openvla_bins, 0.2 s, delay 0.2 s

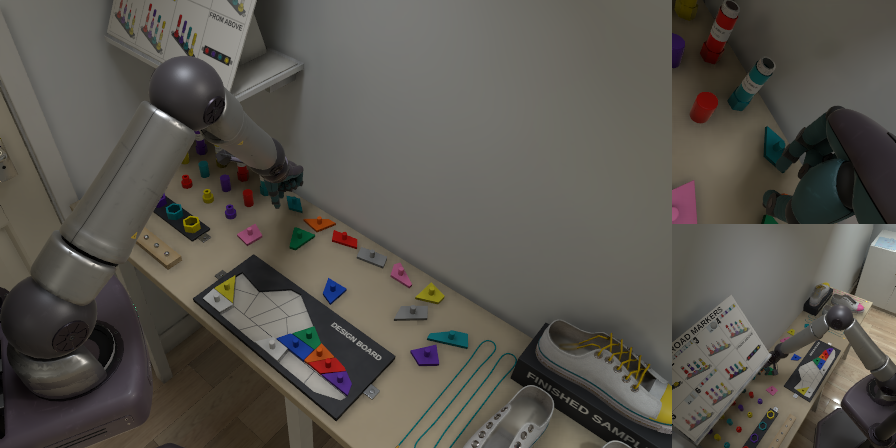R -134 -61 1325, -1 73 69, 19 -67 72, 10, tips 15 29 125, 15 65 126, 6 43 73, -10 40 66, -21 40 59. Camera 955, 1 -72 -69

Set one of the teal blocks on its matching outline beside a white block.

130 131 138 128 129 128 27 128 128 128 128 128 128 128 128 128 128 128 128 128 128 128
